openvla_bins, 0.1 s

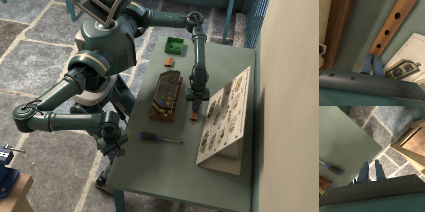R -176 196 1313, -3 68 74, -75 47 -46, 19. L 177 11 1659, -3 68 73, 100 -2 6, 8. Base. Camera 1256, 3 -68 -74

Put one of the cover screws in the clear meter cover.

128 128 128 128 128 128 43 127 119 123 127 129 128 16 128 128 128
